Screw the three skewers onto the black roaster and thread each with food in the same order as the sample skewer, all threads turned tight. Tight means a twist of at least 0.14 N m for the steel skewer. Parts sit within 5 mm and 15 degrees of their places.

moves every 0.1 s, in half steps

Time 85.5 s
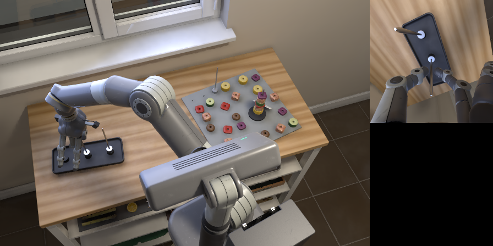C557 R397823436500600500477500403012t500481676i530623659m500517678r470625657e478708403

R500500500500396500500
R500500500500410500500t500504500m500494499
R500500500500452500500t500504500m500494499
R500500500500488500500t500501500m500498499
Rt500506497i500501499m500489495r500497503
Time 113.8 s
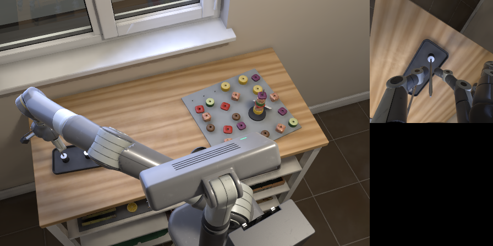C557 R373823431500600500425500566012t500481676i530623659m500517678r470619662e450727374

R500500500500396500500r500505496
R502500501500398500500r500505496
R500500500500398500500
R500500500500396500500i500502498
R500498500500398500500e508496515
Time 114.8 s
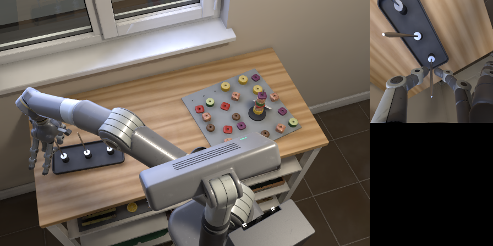C557 R373823431500600500473500404012t500481676i530623659m500517678r470623659e456723387

R500500500500398500500t500505500m500495500
R502500501500400500500t500505500m500495500
R502498501500434500500t500505500m500495500
R500500500500476500500t500501500m500498500
Rt500505498i500502498m500492497r500502498
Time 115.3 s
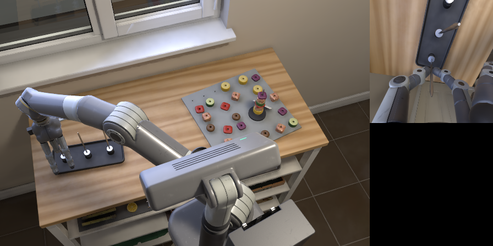C557 R374823431500600500542500409003t500486676i530622660m500513679r470622659e458723391

R500500500t500510495i500498501m500484492r500498502
Rt500515493i500494505m500477488r500494505
Ri500493506r500492506
Ri500494504m500478489r500492506
Ri500495503r500495504
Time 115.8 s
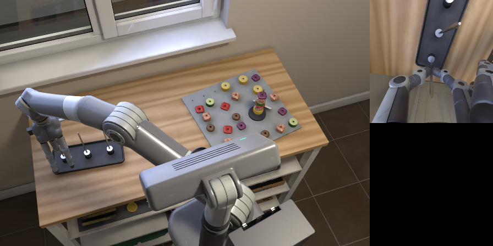C557 R374823431500600500542500409000t500487675i530612667m500511678r470611668e458723391

Ri500495503r500498501
R500496500i500493505
Ri500492505r500499501
Ri500496503r500495503
Ri500501499r500495503
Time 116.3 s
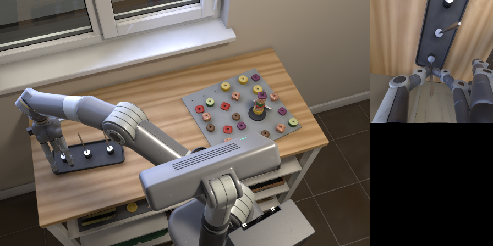C557 R373823431500600500542500409000t500487675i530603673m500511678r470607671e458723391

Ri500501499r500498501
R500496500500516500500i500503498r500498501e495498488
R500496500500556500500
R501496498500590500500r500497501
R502496499500602500500
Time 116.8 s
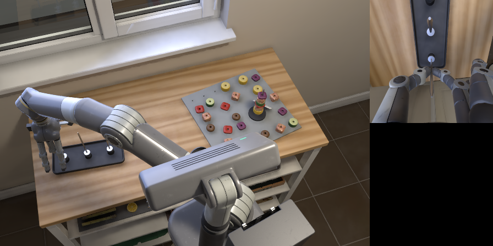C557 R373823431500600500513500401000t500487675i530605672m500511678r470603673e457723388

R500496500502604501500r500497501
R500496500502604501500t500514493r500495502
R501496498500602500500
R500496500500602500500r500496502
R500496500500602500500e487506473
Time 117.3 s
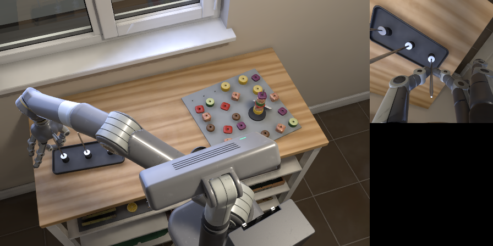C557 R373823431500600500423500436000t500487675i530606672m500511678r470597675e454723383

R501496498500602500500
R500496500500604500500
R500496500500604500500
R500496500500602500500
R500496500500604500500
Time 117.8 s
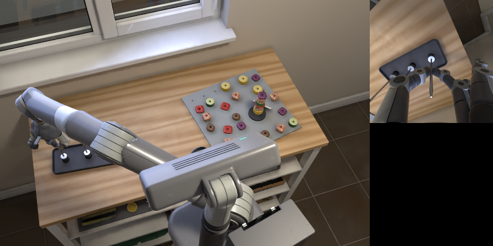C557 R374823431500600500405500530000t500487675i530606672m500510677r470595676e451726377

R500496500500606500500
R500496500500608500500e487514473
R500496500500608500500
R500496500500608500500
R500496500500608500500t500513494m500480491
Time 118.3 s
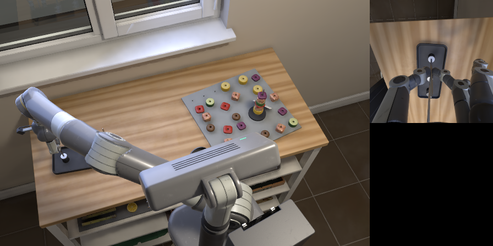C557 R374823431500600500489500599000t500487675i530606672m500510677r470595676e448729370

R500496500500608500500t500506497i500501499m500491496
R500496500502606501500t500499500i500501500m500501500
R502498501500576500500t500498500i500501500m500501500e491516481
R502500501500534500500t500497500m500502499
R502500501500478500500t500496500m500503499
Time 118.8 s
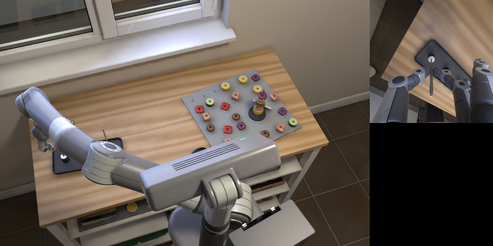C557 R373823431500600500561500579005t500485676i530606671m500513678r470595676e445733366

R502500501500426500500
R501500502500400500500i500502499r500502499
R501500502501396498500i500508494r500515492
R500500500500396500500t500499500i500511492m500501501r500517491
R500498500500396500500r500516490
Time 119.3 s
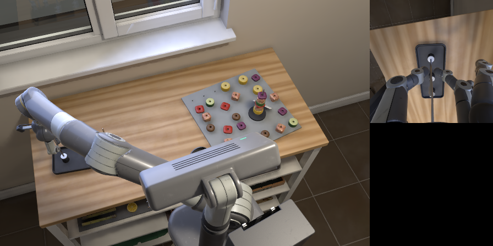C557 R373823431500600500478500598011t500482676i530612668m500516678r470607670e448728371

R502498501500396500500t500499500i500511491r500514490e508490517
R500498500500398500500i500509492r500512491
R500502500500398500500i500507494r500509493
R500500500500396500500
R502498501500396500500r500502498
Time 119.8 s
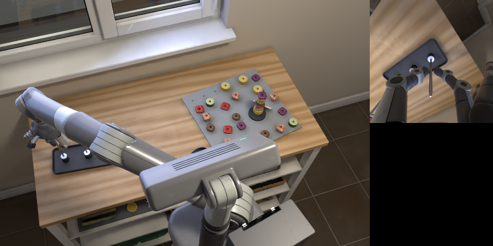C557 R373823431500600500406500533012t500481676i530624657m500517678r470623658e451725377

R501498498500398500500
R500500500500398500500
R500500500500398500500
R500500500500396500500e506498516
R500500500500396500500
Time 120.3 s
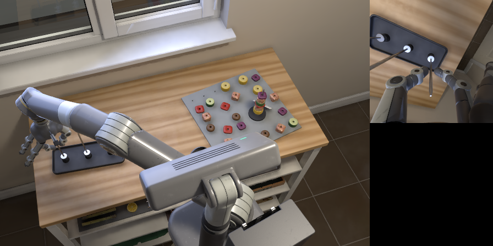C557 R373823431500600500422500437012t500481676i530624657m500517678r470624657e454723383

R500500500500398500500
R502498501500398500500
R502498501500398500500t500502500m500497500
R500500500500398500500t500505500m500494500
R500500500500398500500
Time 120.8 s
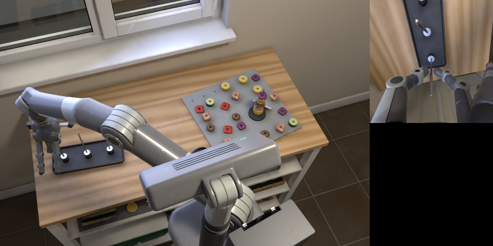C557 R373823431500600500501500400010t500482676i530624657m500515678r470624657e458723389

R502500501500430500500t500505500m500494500
R502500501500472500500t500505500m500499499
Rt500503499m500493497
Rt500508496i500495504m500485493r500495504
Rt500513494i500493506m500477489r500493506
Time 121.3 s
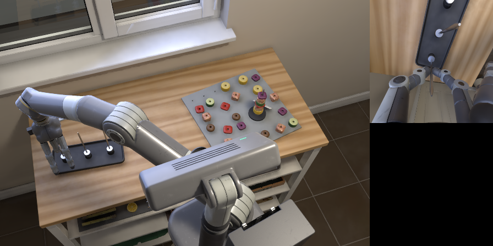C557 R374823431500600500542500409001t500487676i530623658m500511678r470623658e458723391

Rt500514493i500492506m500476488r500492506
R500498500500502500500i500492506r500492506
R500498500500532500500i500492506r500492506
R501498498500574500500i500492505r500492505
R501498498502598501500i500492505r500492505e489496472
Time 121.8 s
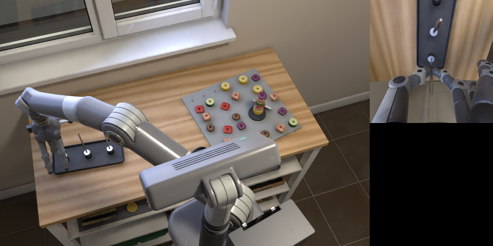C557 R374823431500600500515500401000t500487675i530611668m500510678r470611668e458723390

R502500501500604500500i500492505r500492505
R502498501500604500500i500492505r500492505
R500498500500602500500i500492505m500477489r500492505
R500498500500602500500
R501498498500604500500
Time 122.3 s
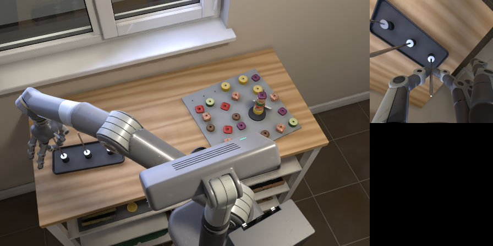C557 R373823431500600500425500434000t500487675i530599675m500510678r470599675e455723384

R501498498500602500500e487504472
R502498501500602500500
R500498500500602500500
R500498500500602500500
R501498498500604500500
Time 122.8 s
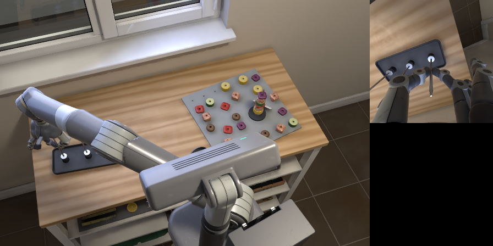C557 R373823431500600500404500528000t500487675i530598676m500510678r470598676e451725377

R501498498500606500500
R500498500500606500500
R500498500500608500500e485518473
R501498498500608500500
R501498498500608500500
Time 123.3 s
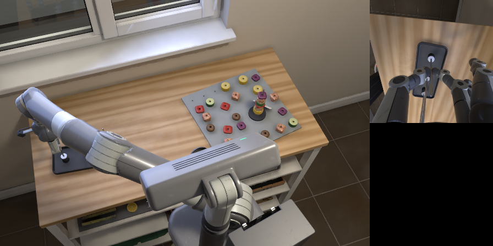C557 R374823431500600500476500597000t500487675i530598676m500510678r470598676e448729371

R500498500500608500500t500510496m500484493
R500498500500608500500t500503499m500495498
R500498500500598500500t500499500m500501500
R500500500500560500500t500498500m500502500
R502500501500512500500t500496499m500502499
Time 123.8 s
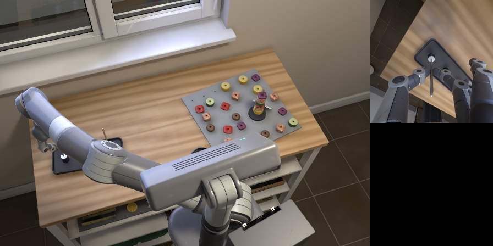C557 R373823431500600500560500580004t500485676i530598676m500513679r470598676e445733366

R502500501500456500500t500496499m500503499
R502500501500414500500t500497500e507486512
R501500502500398500500t500499500
R500500500500396500500i500513492m500502500r500513492
R500498500500396500500t500499500i500520487r500520487
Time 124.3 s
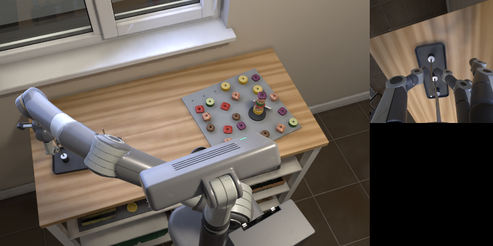C557 R373823431500600500491500600010t500482675i530601674m500516678r470601674e448729370

R500500500500396500500t500499501i500519487r500520487
R500500500500396500500i500514489r500514490e509490519
R500500500500396500500i500509493r500508493
R500498500500396500500r500504496
R500498500500398500500r500504497
